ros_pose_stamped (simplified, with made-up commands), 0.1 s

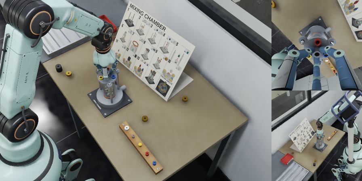R 375 105 186, 0 0 -100, 46 -89 0, 16, tips 0 -14 146, 14 8 146, -15 8 146. Base. Camera -9 -684 1235, 33 49 -81, 82 -57 -1
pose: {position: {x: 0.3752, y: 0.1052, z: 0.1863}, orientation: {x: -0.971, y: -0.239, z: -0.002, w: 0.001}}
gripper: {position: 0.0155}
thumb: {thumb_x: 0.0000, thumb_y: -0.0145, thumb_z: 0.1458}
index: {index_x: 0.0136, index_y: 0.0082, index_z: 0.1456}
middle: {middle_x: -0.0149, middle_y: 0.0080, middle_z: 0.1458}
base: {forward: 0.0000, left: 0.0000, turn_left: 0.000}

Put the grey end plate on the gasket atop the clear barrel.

pose: {position: {x: 0.3752, y: 0.1052, z: 0.1853}, orientation: {x: -0.971, y: -0.239, z: -0.002, w: 0.001}}
gripper: {position: 0.0207}
thumb: {thumb_x: 0.0000, thumb_y: -0.0180, thumb_z: 0.1460}
index: {index_x: 0.0169, index_y: 0.0102, index_z: 0.1458}
middle: {middle_x: -0.0181, middle_y: 0.0095, middle_z: 0.1459}
base: {forward: -0.0001, left: -0.0002, turn_left: 0.000}
